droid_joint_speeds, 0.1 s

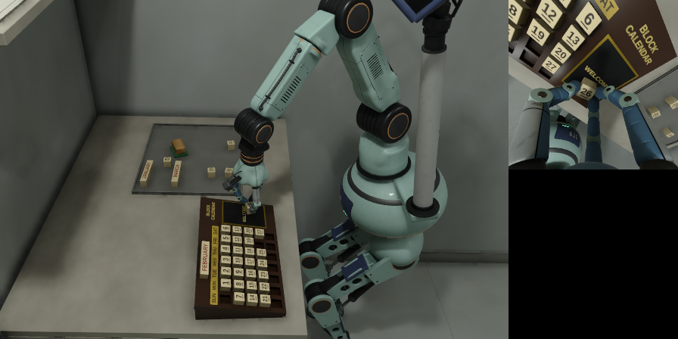R joints -28 14 115 -13 43 112, 365 176 90, 2 -7 -100, 26 -96 7, 18, tips 0 -30 148, 9 6 147, -9 6 147. Torso joints 198. Base. Camera 443 1186 960, -7 -80 -60, -100 7 2

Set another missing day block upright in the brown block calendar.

[-0.52, 0.19, -0.17, -0.10, 0.04, 1.26, 0.98, 0.000, 0.000, 0.000, 0.000, 0.000, 0.000, 0.000, 0.000, 0.000, 0.000, 0.000, 0.000, 0.00]
